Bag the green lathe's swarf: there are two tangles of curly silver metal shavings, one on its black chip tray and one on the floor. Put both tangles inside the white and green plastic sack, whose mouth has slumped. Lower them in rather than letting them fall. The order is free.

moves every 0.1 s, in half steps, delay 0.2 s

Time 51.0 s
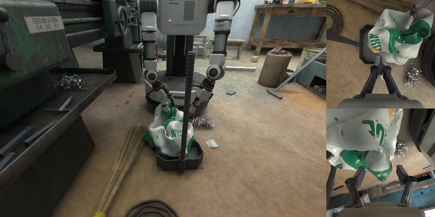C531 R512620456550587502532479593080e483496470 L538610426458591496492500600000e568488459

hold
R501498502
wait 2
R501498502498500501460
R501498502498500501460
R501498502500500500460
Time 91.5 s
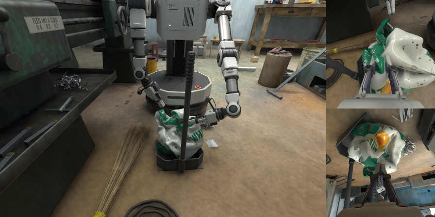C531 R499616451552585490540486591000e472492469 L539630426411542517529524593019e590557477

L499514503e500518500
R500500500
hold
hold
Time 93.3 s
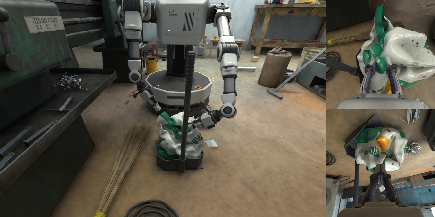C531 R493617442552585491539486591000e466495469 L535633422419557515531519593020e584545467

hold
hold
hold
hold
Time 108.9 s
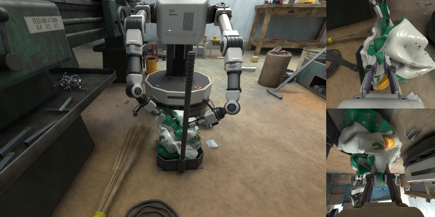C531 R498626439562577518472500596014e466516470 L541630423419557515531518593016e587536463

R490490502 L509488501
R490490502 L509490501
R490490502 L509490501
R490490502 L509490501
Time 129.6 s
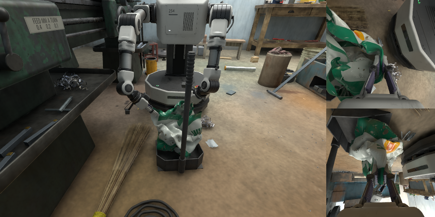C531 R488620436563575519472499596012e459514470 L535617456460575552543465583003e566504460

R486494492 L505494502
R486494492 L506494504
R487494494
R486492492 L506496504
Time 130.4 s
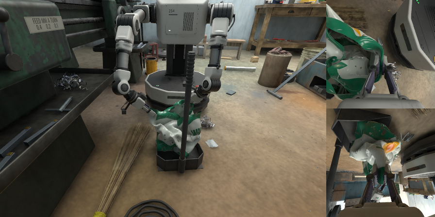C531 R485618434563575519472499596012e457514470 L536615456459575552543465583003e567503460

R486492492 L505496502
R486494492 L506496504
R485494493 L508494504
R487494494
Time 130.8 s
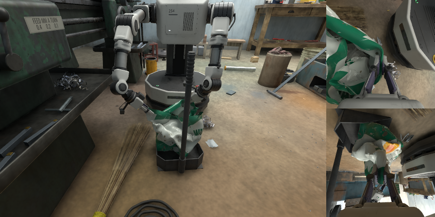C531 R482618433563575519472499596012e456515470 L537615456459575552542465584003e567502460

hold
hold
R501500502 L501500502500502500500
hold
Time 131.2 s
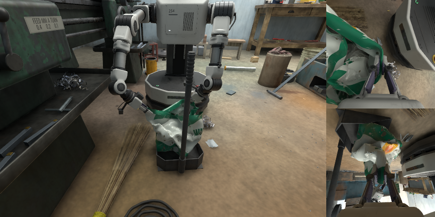C531 R482617432564575520472499596013e455515471 L537614456459575552542465584003e567502460

hold
hold
hold
hold
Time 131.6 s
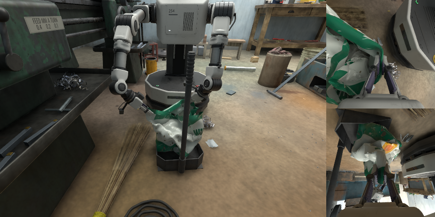C531 R482617433563575519472499596012e455514470 L537615456459575552542466584003e567502460

hold
hold
hold
hold
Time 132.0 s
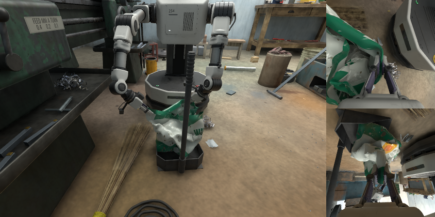C531 R482617433563575519472499596012e455514470 L537615456459575552542466584003e567502460

hold
hold
hold
hold
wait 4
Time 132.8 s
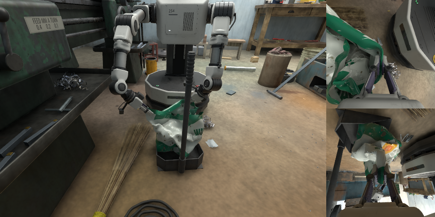C531 R482617433563575519472499596012e455514470 L537615456459575552542466584003e567502460

hold
hold
hold
hold
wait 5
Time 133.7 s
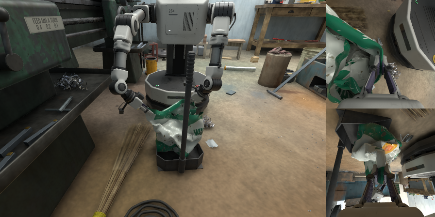C531 R482618433563575519472499596012e455514470 L537615456459575552542466584003e567502460

hold
R499498498 L504498505502502499500
R507500502
R515502507
R521504511 L501500504
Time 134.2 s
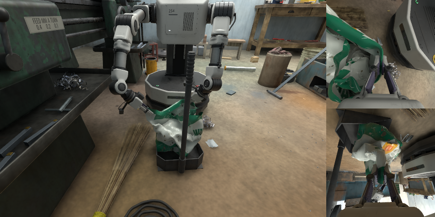C531 R482618432563575519472499596012e456514470 L537615456459575552542465584003e567502460

R521502509
R515500507
hold
hold
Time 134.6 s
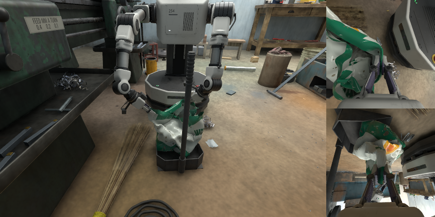C531 R486619434562576519472499596011e458513470 L537615457459575553543465583002e567502460

hold
hold
hold
R501500504500500500534
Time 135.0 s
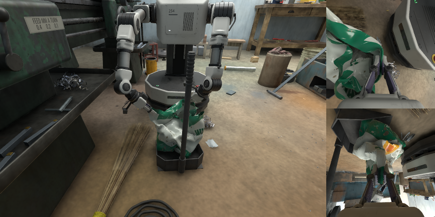C531 R487618434562576519472499596011e458513470 L537615457460575553543465583002e567502460

R504500505501500497500
hold
hold
hold
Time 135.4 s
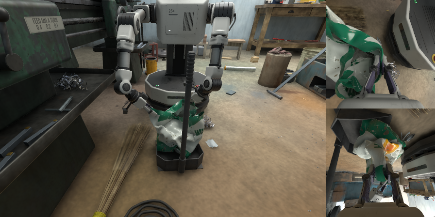C531 R487619435563575519472499596044e458514470 L537615457460575553543465583002e567502460

hold
hold
R498494501
R486480497
R474464493
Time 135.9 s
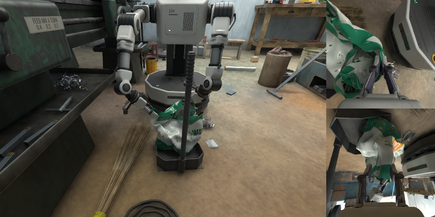C531 R487619435563575519472499596045e458513470 L537615457460575553543465583002e567502460

R464450488505508502500
R464446488512516504500
R472456489522528507500
R486470492529536509500
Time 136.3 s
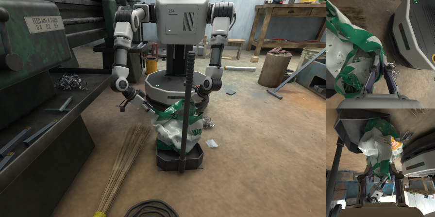C531 R482612433563575519475497597045e454507470 L537615457460575553543465583002e567502460

R497482492533542509500
R501484491533544509500
R502486493533544509500
R500486494534544511500
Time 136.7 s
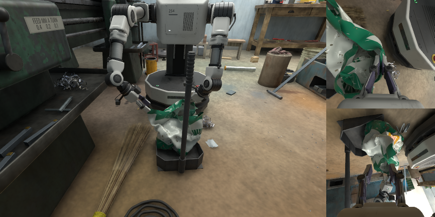C531 R479607431564575517499478598045e453503470 L537615457460575553543464583002e567502460

R500486496534544511500
R502486495533544509500
R502486493533544509500
R502486493533544509500
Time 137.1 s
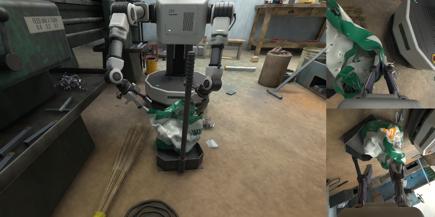C531 R479604430563576515532456584045e453501470 L537615457460575553543464583002e567502460

R502486495533544509500
R505488496533544509500
R508490497533544507500
R511492500533544507500
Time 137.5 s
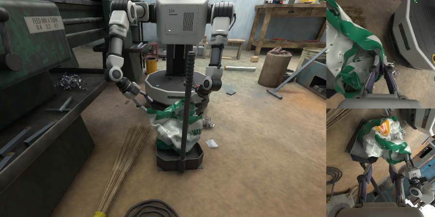C531 R480602428563576514557443559045e453499470 L537615457460575553543464583002e567502460

R513494501532546505500
R513494501532546505500
R513494501534546505500
R513492501533544503500
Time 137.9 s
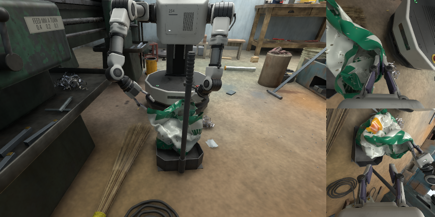C531 R482601428564576511571436531045e454497470 L537615457460575553543464583002e567502460

R513492501531544503500
R511494502532546505500
R511494502534546505500
R514494503534546505500
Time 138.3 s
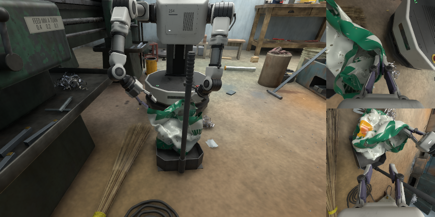C531 R484600428565576508576436490045e456495470 L537615457460575553543464583002e567502460

R516496503534546505500
R517496500532546505500
R523500500533544503500
R530502500532544501500
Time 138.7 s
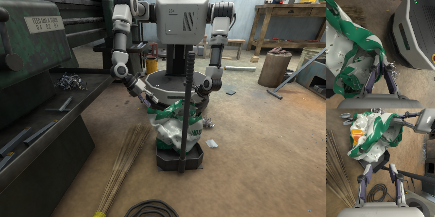C531 R487600428564576506571444458045e457493470 L537615457460575553543464583002e567502460

R534506500533546498500
R536506499533546498500
R539506501533546498500
R540508500532546499500
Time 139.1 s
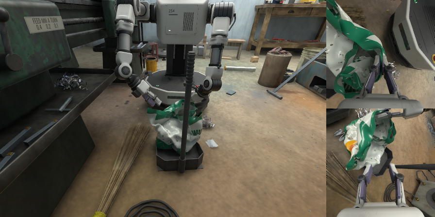C531 R492600428565576503554457428045e461493469 L537615457460575553543464583002e567502460

R540508500531546497500
R540508498531546497500
R538508499533544496500
R536506499532542499500
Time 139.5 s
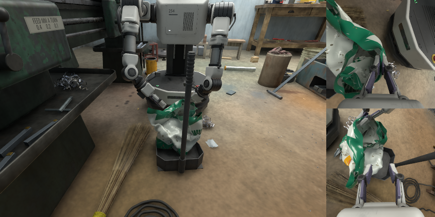C531 R500602428567575499528474407045e466494469 L537615457460575553543464583002e567502460

R530506500527536498500
R523504500519528499500
R513502501510516498500
hold
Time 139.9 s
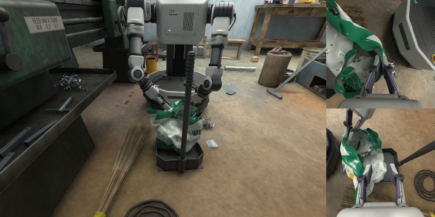C531 R507604427567574496500495400045e471495469 L537615457460575553543464583002e567502460

hold
hold
hold
hold
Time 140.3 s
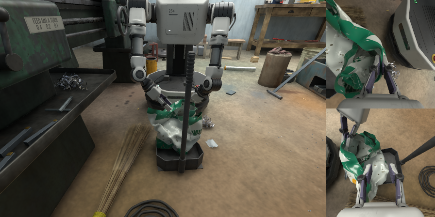C531 R507604427567574496497496400045e471495469 L537615457460575553543464583002e567502460

hold
hold
hold
hold
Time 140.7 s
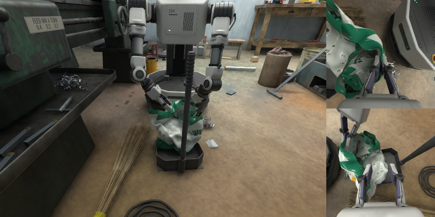C531 R507604427567574496498496400045e471495469 L537615457460575553543465583002e567502460

hold
hold
hold
hold
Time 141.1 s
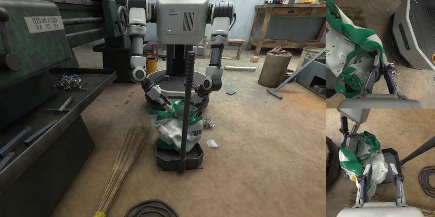C531 R507604427567574496498496400045e471495469 L537615457460575553543465583002e567502460

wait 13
R503504503505504502489
R507510508513508506500
R512516510517510506500
R513516512520512508500
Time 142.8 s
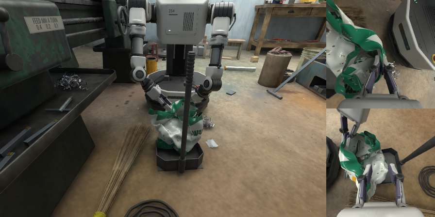C531 R508605428566575497495500400035e472496469 L537615457460575553543465583002e567502460

R513518512520512508500
R513518512521512509500
R513518512521512509500
R513518512520514508500
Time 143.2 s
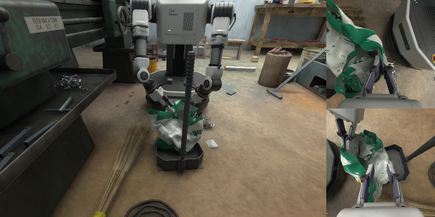C531 R510608429562578501488511401034e476498469 L537615457460575553543465583002e567502460

R513518512520514508500
R516518513520514508500
R516518513520512508500
R513518512520512508500
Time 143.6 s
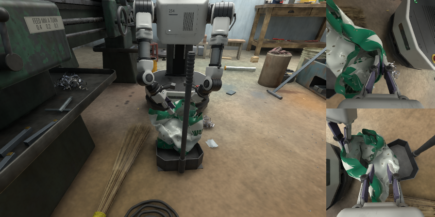C531 R513612432558581507479524405034e479501469 L537615457460575553543465583002e567502460

R513518512520512508500
R513518512521512509500
R513518512521512509500
R513518512520512508500
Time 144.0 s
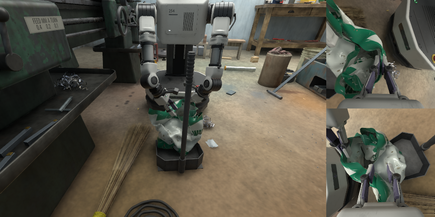C531 R515616434555582514470535411034e481505469 L537615457460575553543465583002e567502460

R516520513520514508500
R518522513517512506500
R518524513513508506500
R517526511508504504500
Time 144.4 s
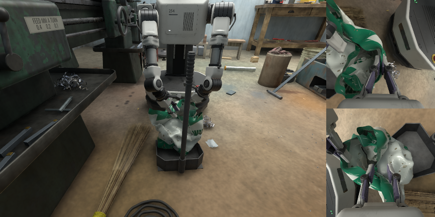C531 R519621436552583521460546421034e483511470 L537615457460575553543465583002e567502460

R519528510
R519528510500502500500
R519528510
R518526508
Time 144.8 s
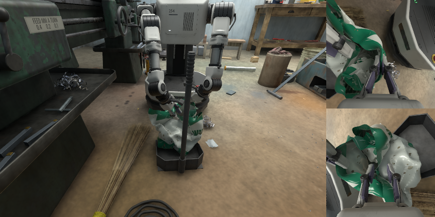C531 R522626438551583524457548423034e485517471 L537615457460575553543465583002e567502460

R518526508
R516524509
R509516507
hold
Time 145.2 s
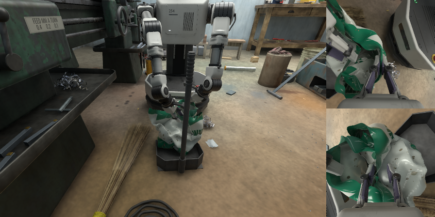C531 R525632440551583523457548423034e487523473 L537615457460575553543465583002e567502460

hold
hold
R501498502
hold
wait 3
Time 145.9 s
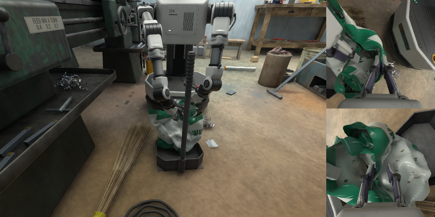C531 R526633440551583523457547423034e487524473 L537615457460575553543465583002e567502460

hold
hold
hold
hold
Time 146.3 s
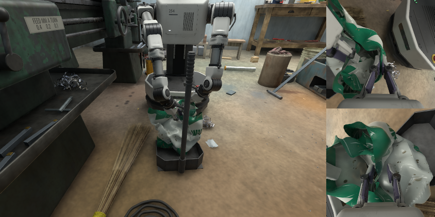C531 R526633440551583523457547423034e487524473 L537615457460575553543465583002e567502460

hold
hold
hold
hold
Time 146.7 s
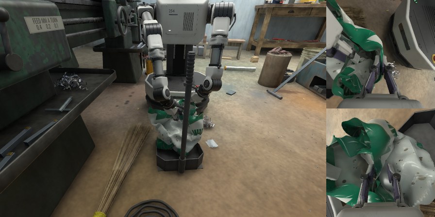C531 R526633440551583523457547423034e487524473 L537615457460575553543465583002e567502460

hold
hold
hold
hold
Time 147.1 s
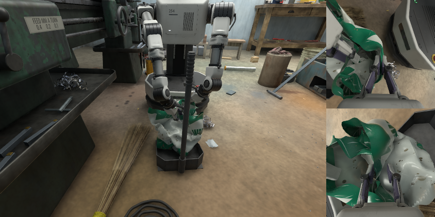C531 R526633440551583523457547423034e487524473 L537615457460575553543465583002e567502460

hold
hold
hold
hold
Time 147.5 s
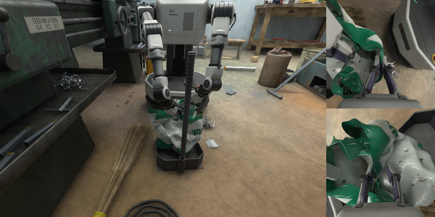C531 R526633440551583523457547423034e487524473 L537615457460575553543465583002e567502460

hold
R501500502500500500466
R503502501
hold
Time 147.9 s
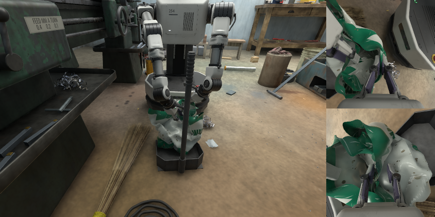C531 R526633440551583523457547423034e487524473 L537615457460575553543465583002e567502460

hold
hold
hold
hold
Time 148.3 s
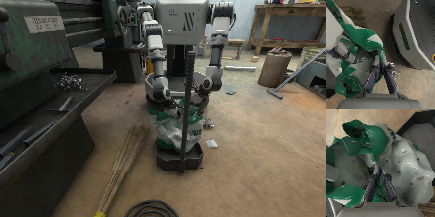C531 R526633440551583523457548423001e487525473 L537615457460575553543465583002e567502460

hold
hold
hold
hold
R487490494497502499500 L505496502
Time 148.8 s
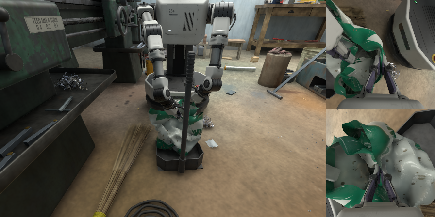C531 R526633440551583523457548423001e487524473 L537615457460575553543465583002e567502460

R475480484494502500500 L510492505
R465472475492504501500 L514492508
R462470473492504501500 L513492506
R460470472491504499500 L508494505
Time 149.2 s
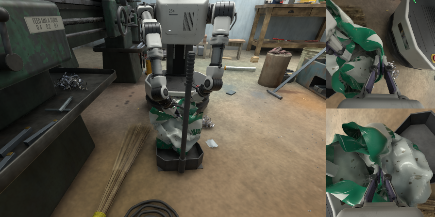C531 R522630437551584519456544422001e485521472 L539614457459575553543465583002e568501459

R462470472491504499500 L503496503
R462472473491504499500
R462470472492506501500
R465472475494504500500
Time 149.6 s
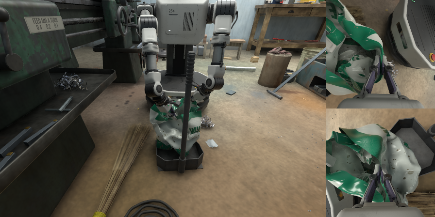C531 R514624431552584512454540421001e481515470 L540614458460575553543465583002e569500459

R471476479494504500500
R481486490
R492492496
hold
